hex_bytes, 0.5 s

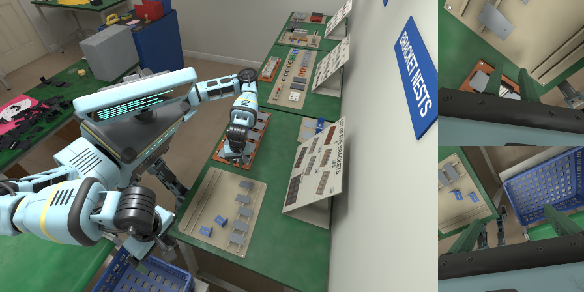R -173 612 212, 0 100 0, -54 0 -84, 110. L 55 836 659, -1 100 1, -100 -1 -9, 28. Base. Camera 923, -2 73 68, 100 3 0

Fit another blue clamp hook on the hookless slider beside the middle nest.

800800800800800800000D1C99187B81C7F1C7FBDB800800800
